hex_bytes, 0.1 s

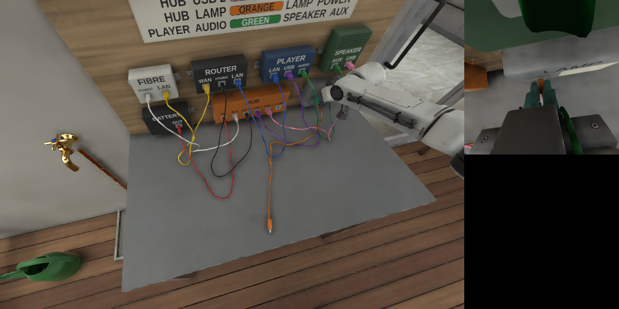R 351 521 596, -14 83 53, 97 0 25, 11. Base. Head -14 57. Camera 601, 0 84 54, 100 0 0

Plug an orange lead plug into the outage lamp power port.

8217FE814800800800FFF7FC8017FF800800
